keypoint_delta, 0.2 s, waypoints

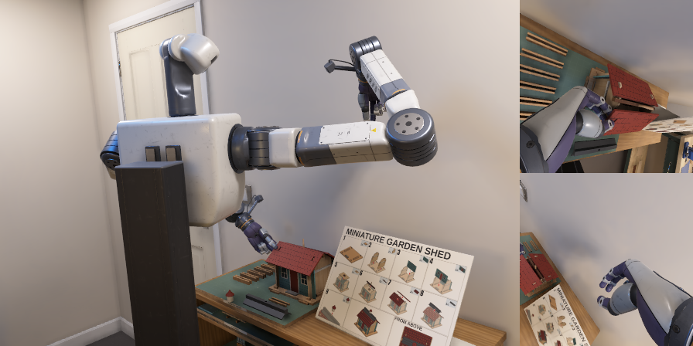R 309 79 1286, 0 100 0, 39 0 92, 14, tips 15 32 124, 23 61 126, 6 61 125, -10 40 66, -21 39 59. L 24 509 1520, 47 24 -85, -44 -77 -46, 0, tips 15 -39 124, 24 -54 125, 5 -53 125, -10 -43 56, -22 -42 51. Base. Camera 668, -1 15 99, 100 7 0

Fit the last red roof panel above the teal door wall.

R500500500499501497503501505t500500500i500501500m500501500r500500500l500500499 L497497501504507502503507503t501478491i498510496m500511494r500501500l501501500 B500500500
